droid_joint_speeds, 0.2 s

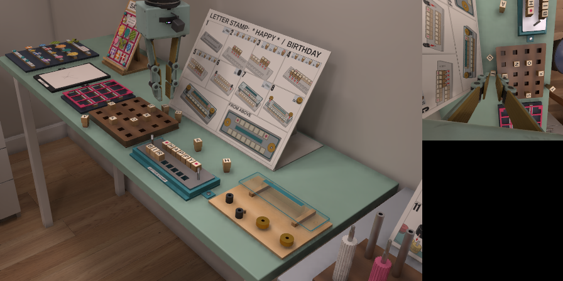R joints -1 56 82 0 44 104, 941 9 73, -1 0 -100, -98 22 1, 21. Torso joints 146. Camera 269 -940 615, 57 64 -52, 76 -65 4

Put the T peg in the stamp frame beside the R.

[0.00, 0.01, 0.00, 0.00, 0.00, 0.00, 0.88, 0.000]
